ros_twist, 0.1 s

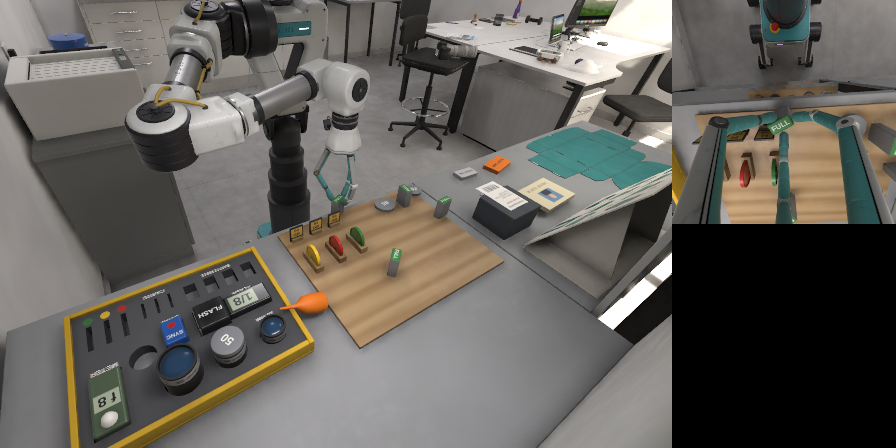R 375 -17 66, 0 0 -100, 53 85 0, 28, tips 0 -20 200, 17 10 199, -18 11 199. Base. Camera 979 -419 598, -63 41 -65, 51 86 5

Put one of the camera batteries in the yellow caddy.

twist: {linear: {x: 0.000, y: 0.000, z: 0.000}, angular: {x: 0.00, y: 0.00, z: 0.00}}
gripper: {position: 0.020}
thumb: {thumb_x: 0.000, thumb_y: 0.016, thumb_z: 0.000}
index: {index_x: -0.014, index_y: -0.007, index_z: 0.000}
middle: {middle_x: 0.012, middle_y: -0.007, middle_z: 0.000}
cmd_vel: {linear: {x: 0.000, y: 0.000}, angular: {z: 0.00}}
